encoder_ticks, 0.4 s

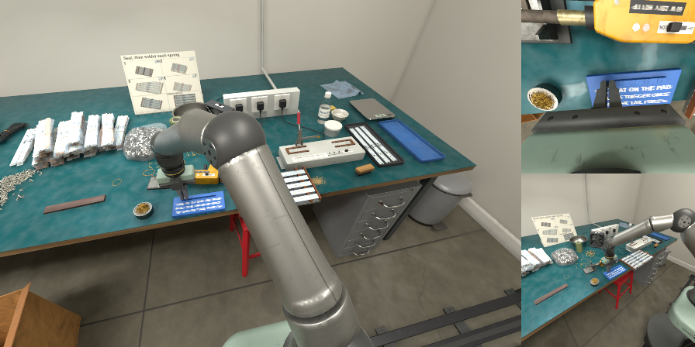R joints -22 43 11 82 -9 56 36, 568 295 33, 0 0 -100, -1 -100 0, 4. Torso joints 375. Base. Camera 13 133 640, 70 -14 -70, -20 -98 0
1794,2539,2170,2976,1947,2683,2454,4,375,0,0,2048

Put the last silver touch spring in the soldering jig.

1802,2523,2171,2976,1951,2700,2445,6,375,0,0,2048
